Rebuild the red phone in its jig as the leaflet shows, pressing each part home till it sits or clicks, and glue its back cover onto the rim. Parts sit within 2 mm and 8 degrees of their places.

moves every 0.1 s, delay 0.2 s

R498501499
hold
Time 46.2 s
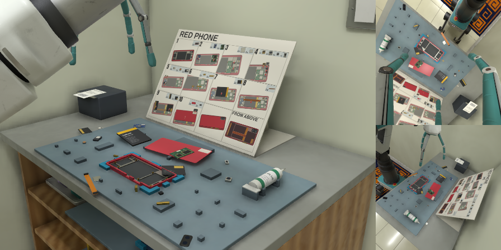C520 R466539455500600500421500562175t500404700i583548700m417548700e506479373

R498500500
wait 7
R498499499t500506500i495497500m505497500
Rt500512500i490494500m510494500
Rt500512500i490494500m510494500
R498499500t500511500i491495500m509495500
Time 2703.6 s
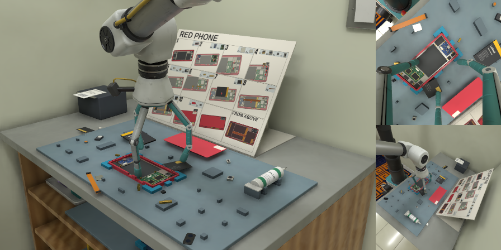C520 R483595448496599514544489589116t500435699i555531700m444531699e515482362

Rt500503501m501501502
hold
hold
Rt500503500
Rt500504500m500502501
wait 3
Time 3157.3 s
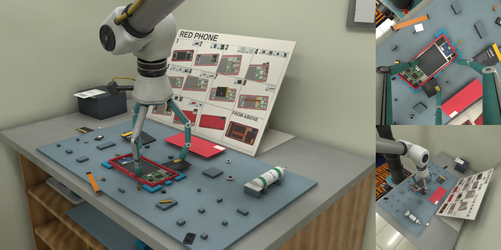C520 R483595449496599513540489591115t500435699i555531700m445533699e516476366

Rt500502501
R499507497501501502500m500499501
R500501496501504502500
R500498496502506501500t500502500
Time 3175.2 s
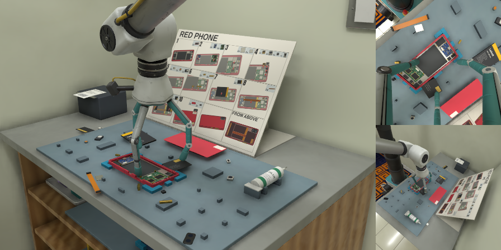C520 R483595449496599513540489591116t500435699i555531700m442529698e516477366

Rm502504502
Rm502504502
Rt500501501m503505502
Rm503504502
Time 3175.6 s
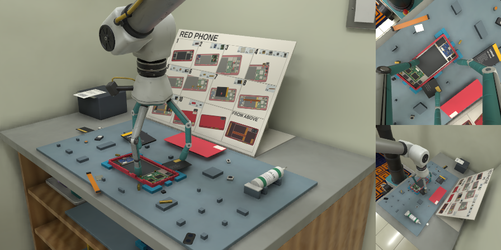C520 R483595449496599513540490591116t500436699i555531700m442531699e516477366

hold
Rm503503502
Rt500501501m503503502
Rm503502502
Rm503502502
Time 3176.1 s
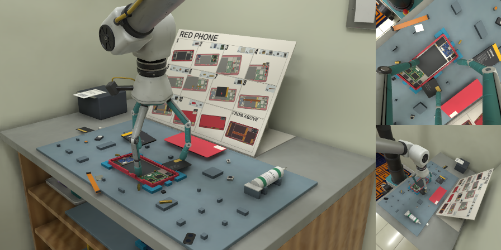C520 R483595449496599513540490591116t500436699i555531700m443533699e516477366

hold
Rm503501502
Rm503500501
R498511498
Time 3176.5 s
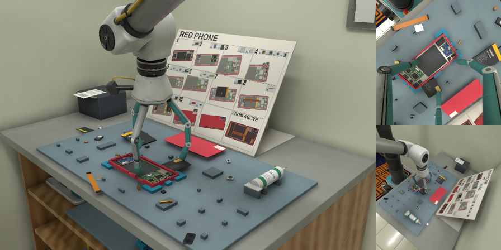C520 R483595449496599513540490591116t500436700i555531700m444534700e516477366

R498509498t500502501
R499504497501503502500m503499501e501498497
R500499496502505502500t500502500
R500499497m502498501
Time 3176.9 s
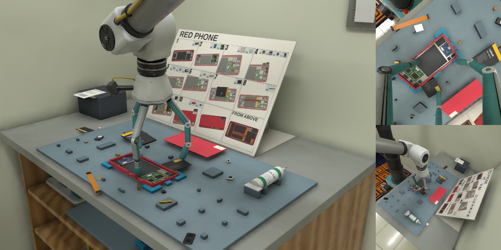C520 R483595449496599513540489591116t500436700i555531700m445534700e516477366

R499499497501503501500m500496500
R498499499t500499500m499497500
Rm498497499
hold
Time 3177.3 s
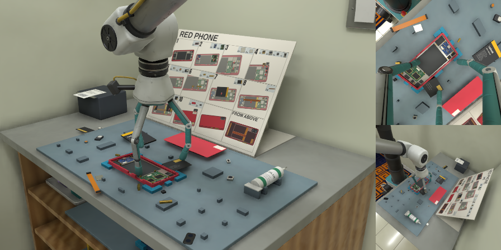C520 R484594448496599514544489589113t500438700i555531700m448533701e517476364

Rm498499499
Rm498500500
Rm498500500
R499504499m498500500
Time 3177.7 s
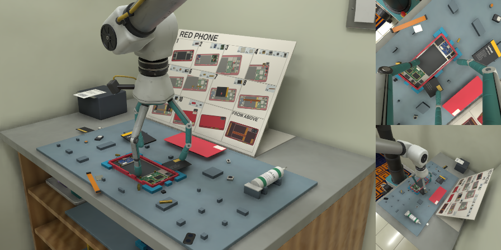C520 R483594448496599514545489589113t500437700i555531700m446531700e517476364

R499509499
R498511500500498500500m498501500
R496510501500495501500
R495511501500494502500
